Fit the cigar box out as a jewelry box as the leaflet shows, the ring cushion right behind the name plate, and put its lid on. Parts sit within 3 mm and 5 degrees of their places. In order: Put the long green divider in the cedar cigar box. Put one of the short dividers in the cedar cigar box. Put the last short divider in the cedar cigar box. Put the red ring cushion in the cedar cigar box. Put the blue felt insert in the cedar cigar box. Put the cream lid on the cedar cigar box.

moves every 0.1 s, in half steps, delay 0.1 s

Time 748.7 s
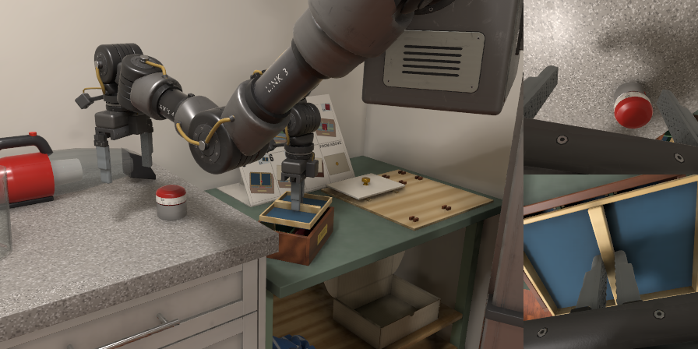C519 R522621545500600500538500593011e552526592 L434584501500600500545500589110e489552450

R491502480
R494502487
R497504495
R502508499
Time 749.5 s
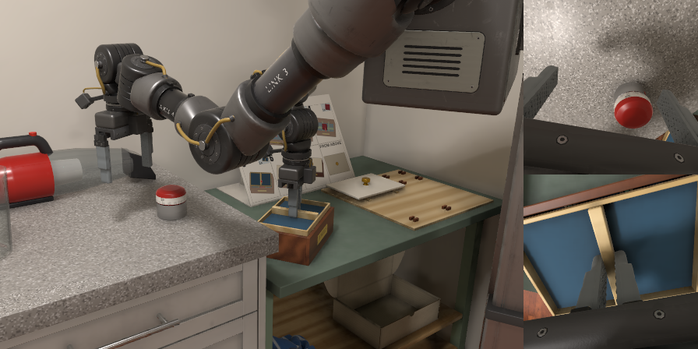C519 R521623542500600500538500593011e550528589 L434584501500600500545500589110e489552450

hold
R502510499
R501522497
R499526498e499510494
R498524501e499510494
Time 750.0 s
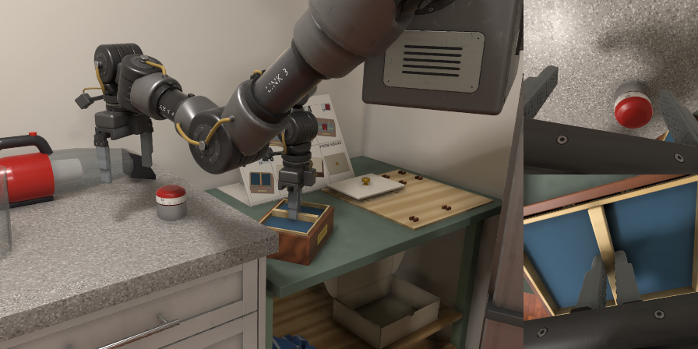C519 R521626542500600500538500592011e550530588 L434584501500600500545500589110e489552450

R500516500e501506497
R502510499500500500515
hold
R500500500
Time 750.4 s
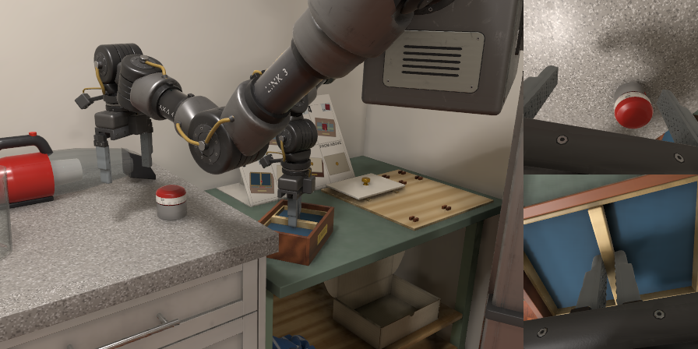C519 R521629542500600500538500593011e550531588 L434584501500600500545500589110e489552450

hold
hold
hold
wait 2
R502480499
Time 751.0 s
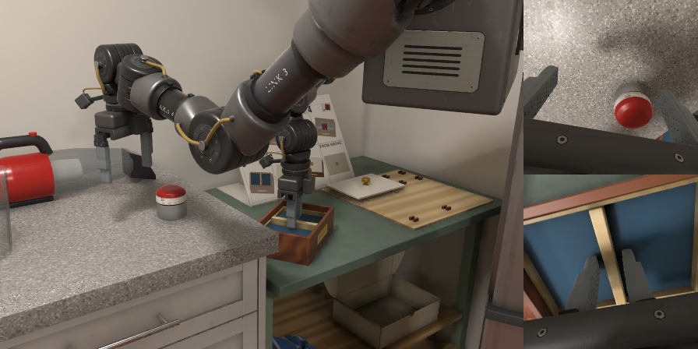C519 R521629542500600500538500593026e550531588 L434584501500600500545500589110e489552450

R502460499500500500520
R503444505500502500500
R510440517500504500500
R532458549500510500500
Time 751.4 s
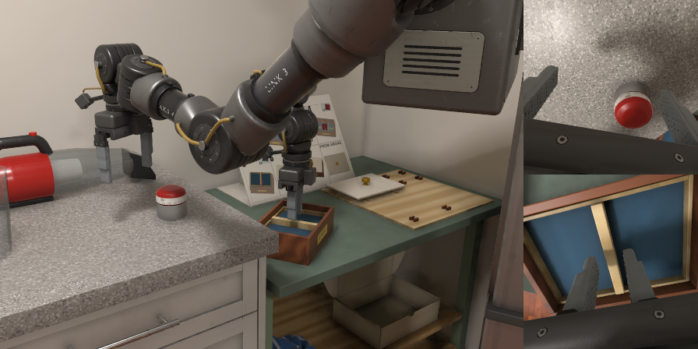C519 R521620543500600500539500592043e550525591 L434584501500600500545500589110e489552450

R555484584500516500500
R571498608499518498500
R576502614500520500500
R580500617500522500500e623464550
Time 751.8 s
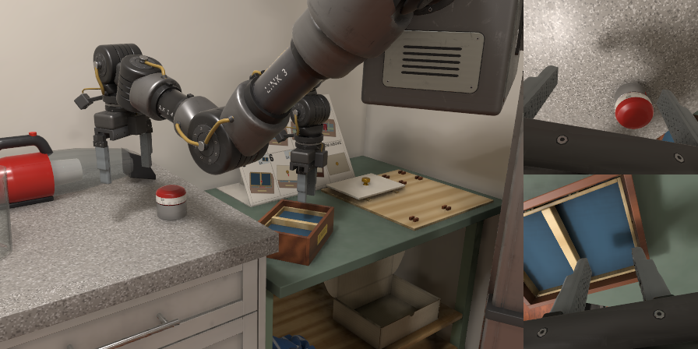C519 R535617563500600500550500587046e571520603 L434584501500600500545500589110e489552451

R579500615500522500500e621460540
R574498615500522500500
R577500616500522500500
R577500616500522500500
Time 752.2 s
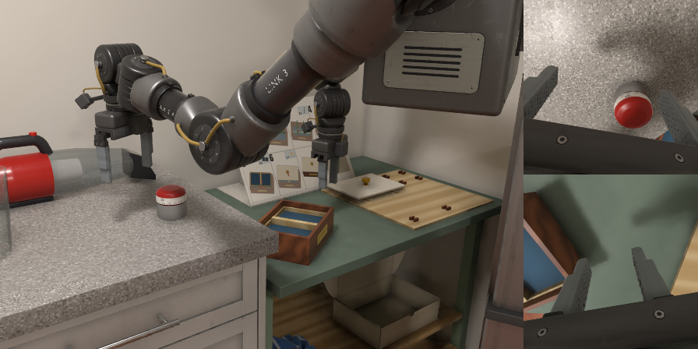C519 R549617584500600500562500579046e596512610 L434584501500600500545500589110e489552451

R577500616500522500500
R577500616500522500500
R577500616500520500500
R573500612502520499500
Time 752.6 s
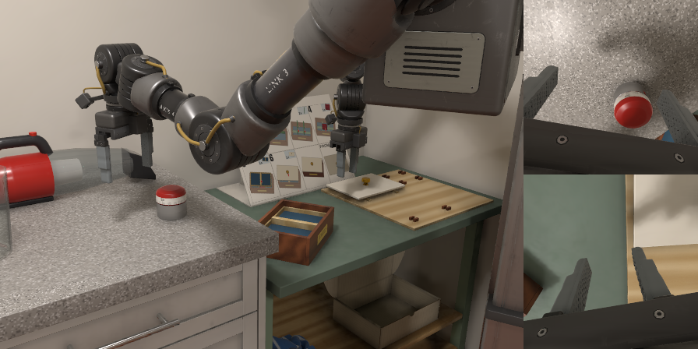C519 R565617609500600499573500568046e612506610 L434584501500600500545500589110e489552451

R567506603503520501500
R555524584500514500500e508502498
R540540561500506500500e488514499
R523544540e479522499
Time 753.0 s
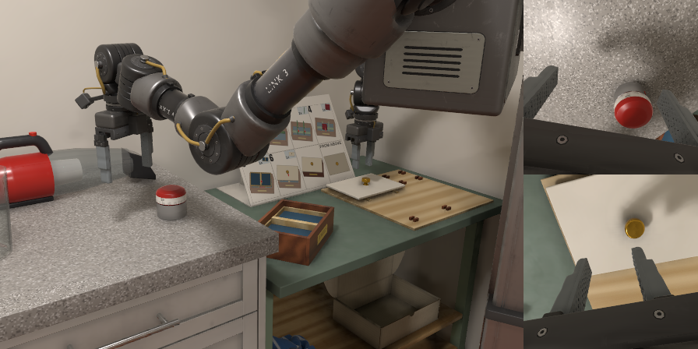C519 R578620629500600499581500559046e615506610 L434584501500600500545500589110e489552451

R516540524
R508524512
hold
hold
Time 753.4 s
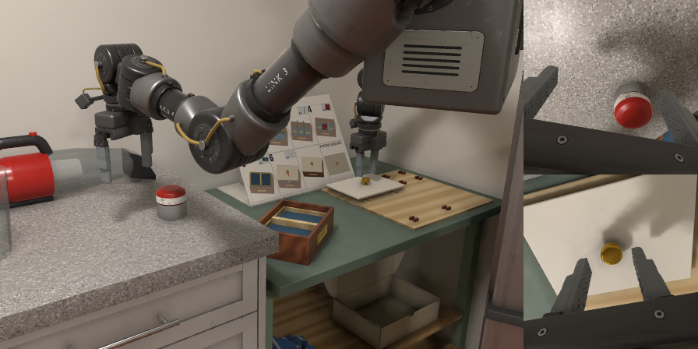C519 R581627633500600499581500559046e612510609 L434584501500600500545500589110e489552450

hold
hold
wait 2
R499500498
hold
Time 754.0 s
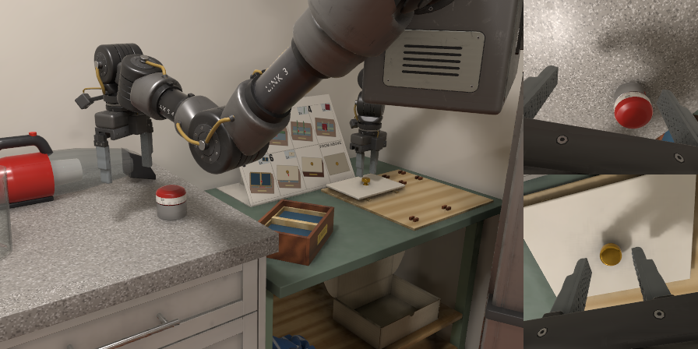C519 R580627633500600500581500559046e612510609 L434584501500600500545500589110e489552450

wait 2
R499512498
R499524498
R501530497
R502528499
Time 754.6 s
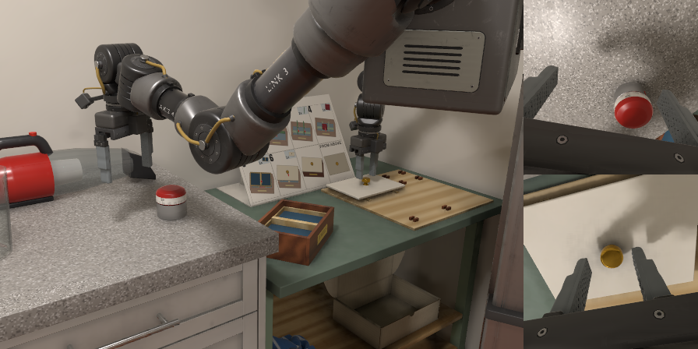C519 R580630633500600500581500559046e610512609 L434584501500600500545500589110e489552450

R499520498
R499510498
hold
hold
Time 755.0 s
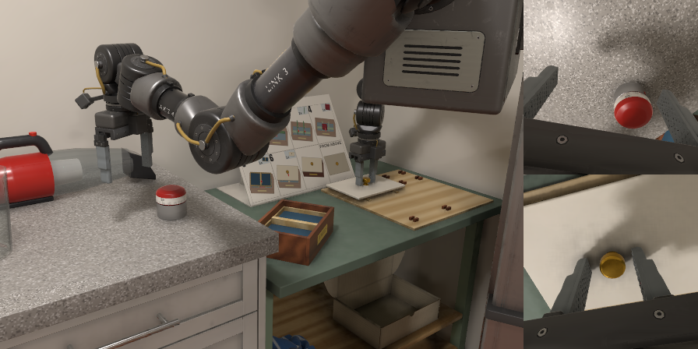C519 R580634633500600500581500559046e609514608 L434584501500600500545500589110e489552450

R500500500500500500460
R500500500500500500460
R500500500500500500460
hold
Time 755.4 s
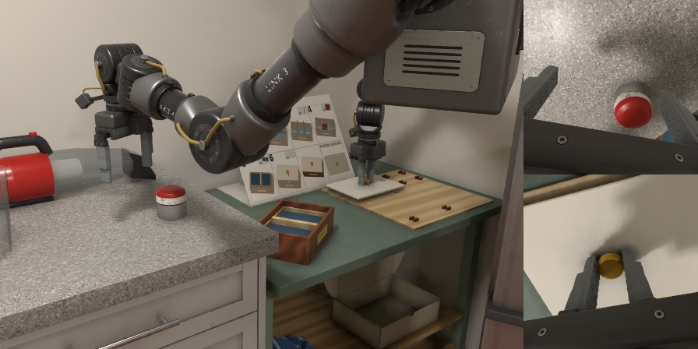C519 R580634633500600500581500559025e609514608 L434584501500600500545500589110e489552450

hold
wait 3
R500482500
R499462498
R498442496
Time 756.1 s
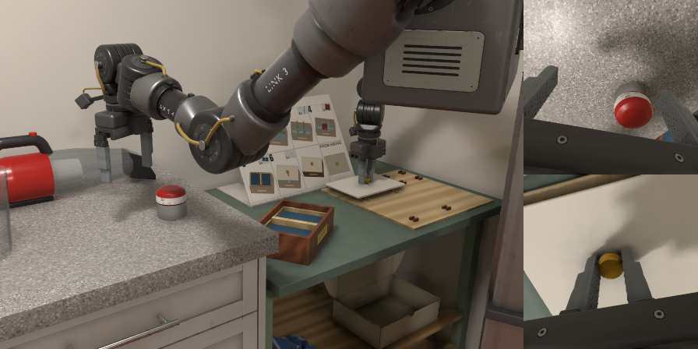C519 R580629633500600500581500559025e611512609 L434584501500600500545500589110e489552450

R496434491
R485436478500496500500
R472446460500492500500
R452468432500486500500
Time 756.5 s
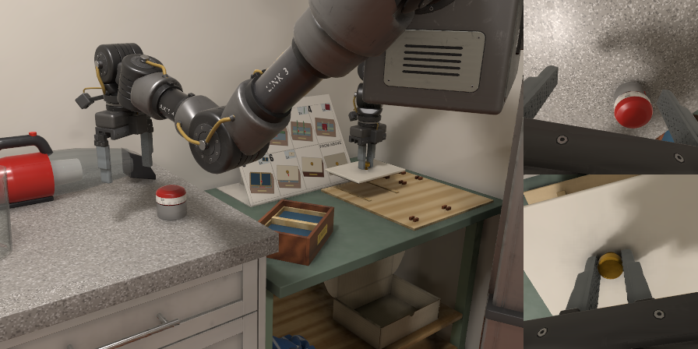C519 R577618628500600500579500561025e617505610 L434584501500600500545500589110e489552450

R436486406497482499500
R426496391497478499500e456512505
R425498389500478500500e443516505
R425498387500478500500
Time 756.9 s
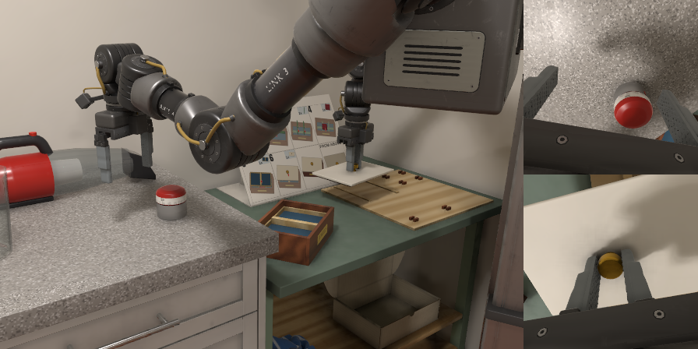C519 R561616605500600500568500573025e609506610 L434584501500600500545500589110e489552450

R424498386500478500500
R425500387500476500500
R425500387498476501500
R425500387498478501500e392530482
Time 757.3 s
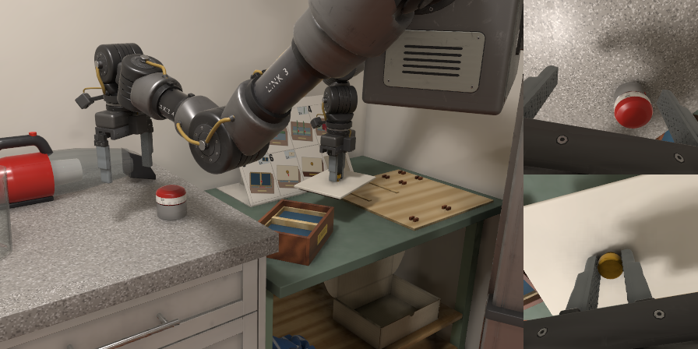C519 R548617584500600500556500583025e592513609 L434584501500600500545500589110e489552450

R425498387500478500500
R425498387500478500500
R427498393499478498500
R438502407499482498500
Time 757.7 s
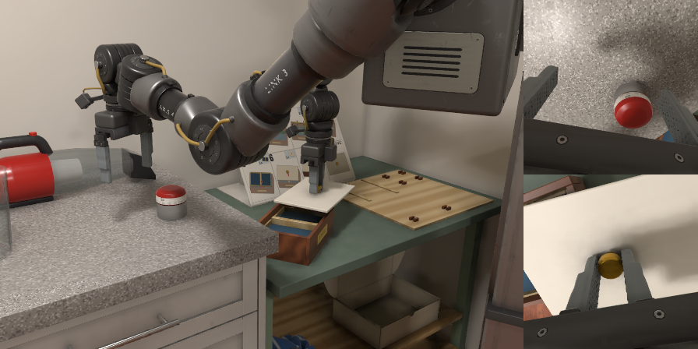C519 R532617561501600500543500590025e568520602 L434584501500600500545500589110e489552451

R451506426500488500500
R465510446
R475508461
R486504480
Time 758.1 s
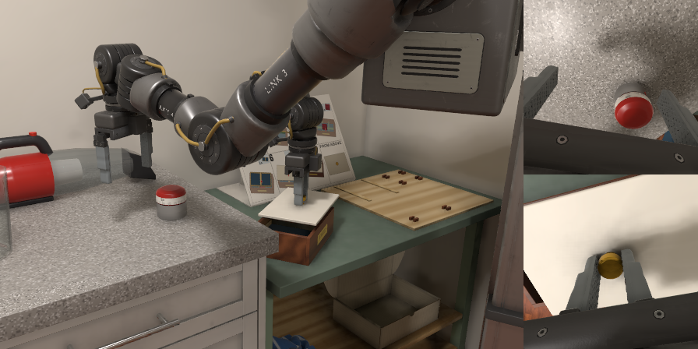C519 R523619548501600500538500593025e555524595 L434584501500600500545500589110e489552451

hold
hold
hold
hold
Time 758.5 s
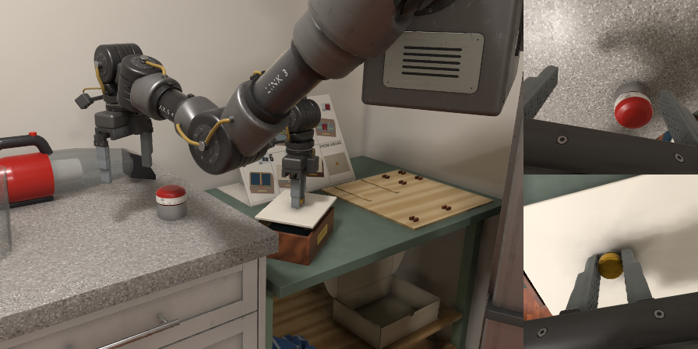C519 R523619548501600500538500592025e554524594 L434584501500600500545500589110e489552451

hold
R503500501
hold
hold
hold
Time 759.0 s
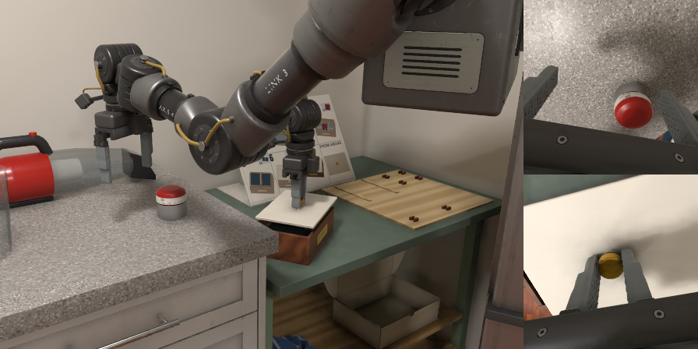C519 R524619548501600500538500593025e554524594 L434584501500600500545500589110e489552451

R496500486
R490500474
R487500468
R489500472
R493502481
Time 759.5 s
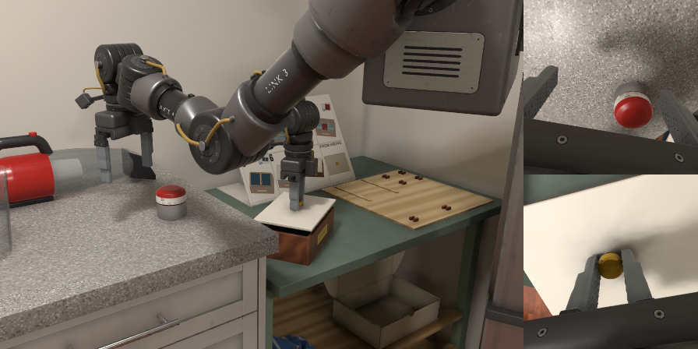C519 R522619544501600500538500592025e550526591 L434584501500600500545500589110e489552451

R499504494
R500508500
R501510502
R500508500
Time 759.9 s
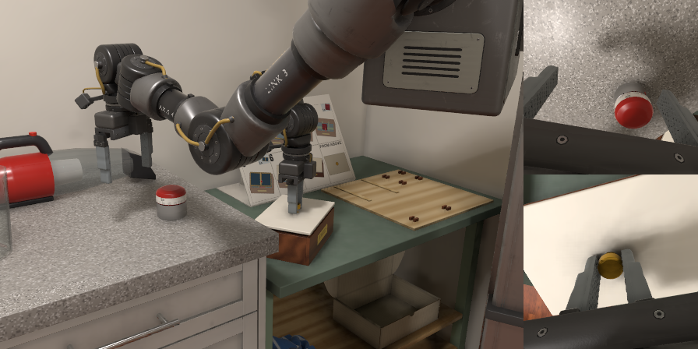C519 R521621542501600500538500592025e550527590 L434584501500600500545500589110e489552451

R499506498
hold
hold
hold
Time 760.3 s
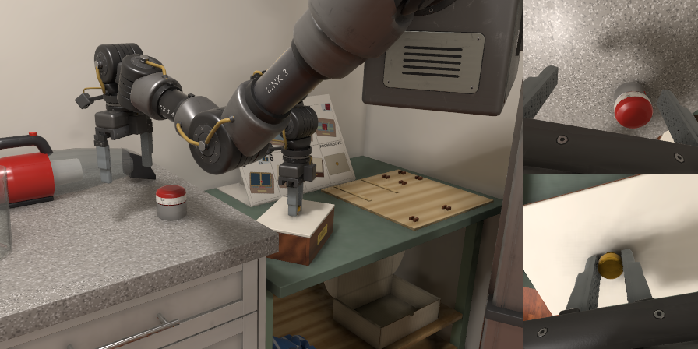C519 R521621542501600500538500593025e550528590 L434584501500600500545500589110e489552451

R500502500500500500519
R502500499
R502498499
R502494499500500500520
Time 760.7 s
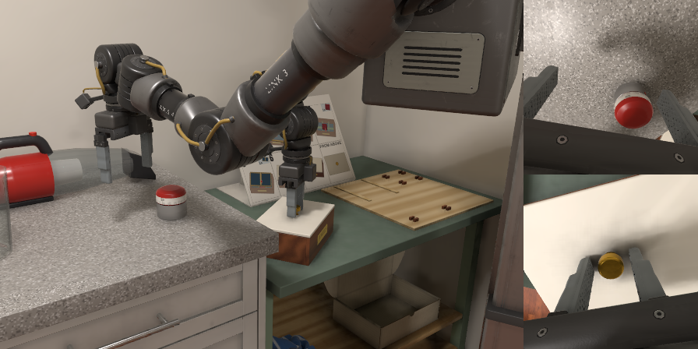C519 R521621542501600500538500593044e550528590 L434584501500600500545500589110e489552451

R500482500
R500468500500500500522e490472507
R501450497e477448508
R506438493e473438508
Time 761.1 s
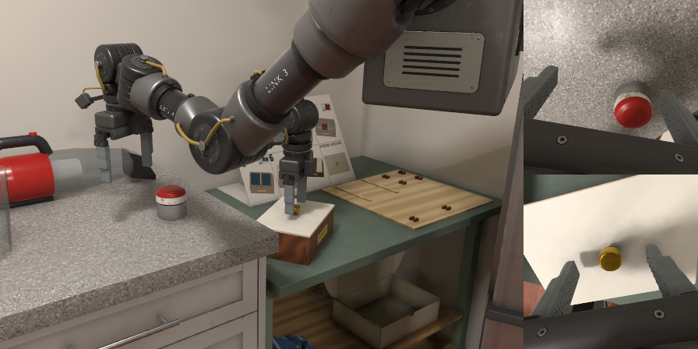C519 R521613542500600500538500592080e548522591 L434584501500600500545500589110e489552451

R513430481e466432503
R520426468e454424491
R527426463e451422486
R527428463e451424477
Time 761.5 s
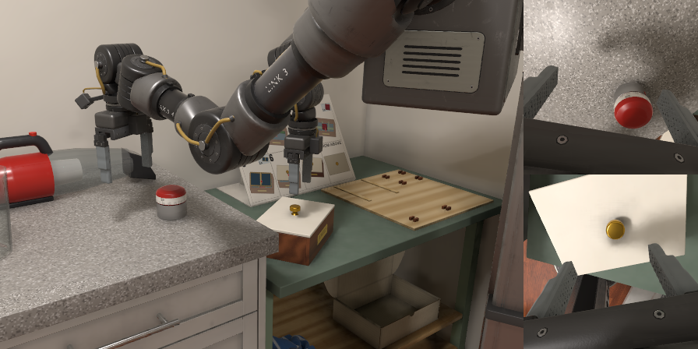C519 R526598536500600500538500592080e540507590 L434584501500600500545500589110e489552450

R523444469e458434478
R517462479e472454482
R508482489e488480493
Re496494495
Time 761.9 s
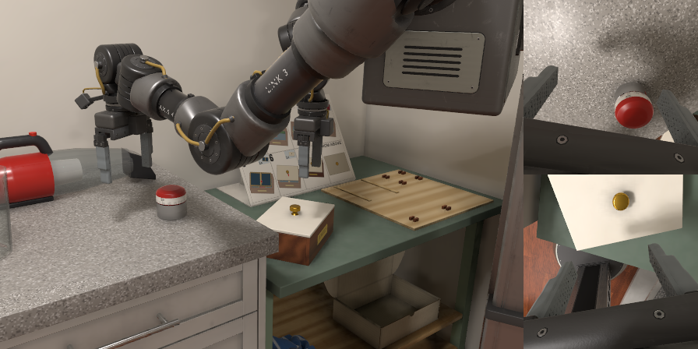C519 R528591532500600500538500592080e534497587 L434584501500600500545500589110e489552450

hold
hold
hold
hold
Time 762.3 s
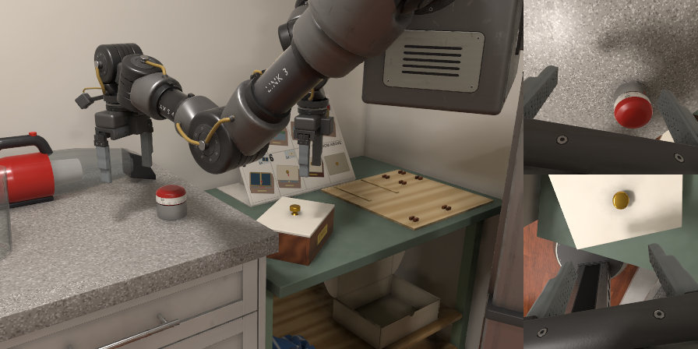C519 R528592532501600500538500592080e533497587 L434584501500600500545500589110e489552450

hold
hold
hold
hold
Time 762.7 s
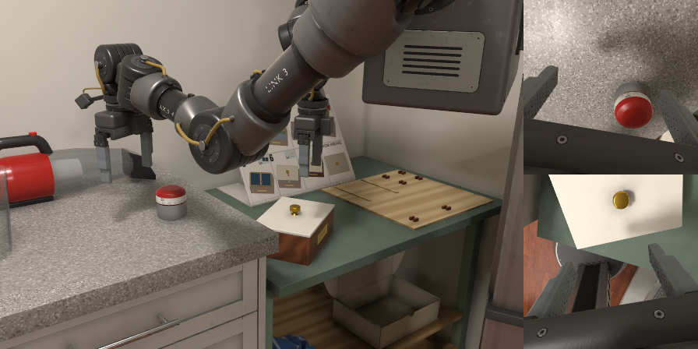C519 R528592532501600500538500592080e533497587 L434584501500600500545500589110e489552450

hold
hold
hold
hold
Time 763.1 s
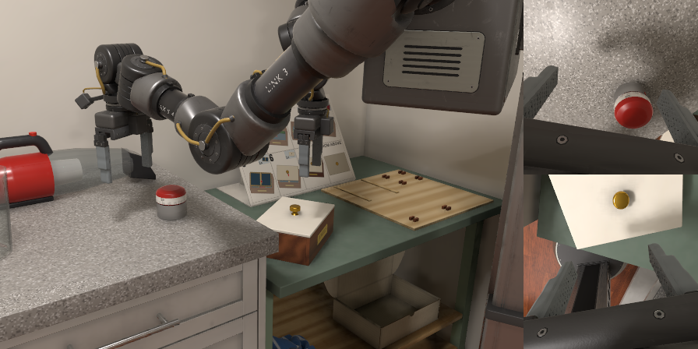C519 R528592532501600500538500592080e533497587 L434584501500600500545500589110e489552450

done
